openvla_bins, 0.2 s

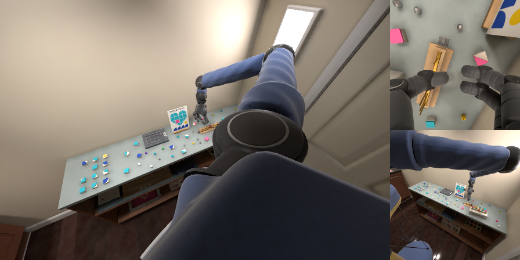R 52 -72 1137, 3 65 76, -66 -56 50, 19, tips 0 -22 159, 15 19 160, -15 20 160. Base. Head -58 48. Camera 879, 0 -66 -75

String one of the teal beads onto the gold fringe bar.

117 115 155 133 100 96 40 128 128 128 128 128 128 128 128 128 128 128 128 128 128
